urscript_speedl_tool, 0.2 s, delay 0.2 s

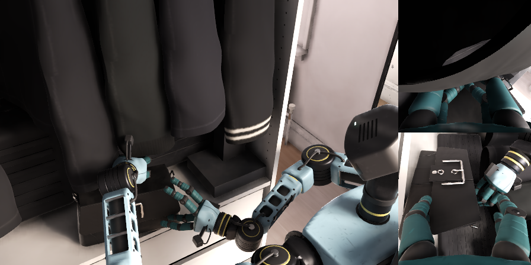R -69 827 790, -92 -12 37, 12 -99 -3, 112, tips 19 -66 131, 19 66 131, -19 66 131, -19 -76 126. L -160 765 876, 7 51 86, 100 0 -8, 0, tips 19 3 130, 19 -6 132, -19 -5 132, -19 4 132. Camera 956, 1 60 80, 100 -1 0

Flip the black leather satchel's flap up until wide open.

speedl(in_tool([0.000, 0.000, 0.000, -0.03, -0.02, 0.00]), a=5) # right
rq_move(0) # right
set_thumb([0.000, 0.000, 0.000]) # right
set_index([0.000, 0.000, 0.000]) # right
set_middle([0.000, 0.000, 0.000]) # right
set_ring([0.000, 0.024, 0.000]) # right
speedl(in_tool([0.000, 0.000, 0.000, 0.00, 0.00, 0.00]), a=5) # left
rq_move(255) # left
set_thumb([0.000, 0.000, 0.000]) # left
set_index([0.000, 0.000, 0.000]) # left
set_middle([0.000, 0.000, 0.000]) # left
set_ring([0.000, 0.000, 0.000]) # left
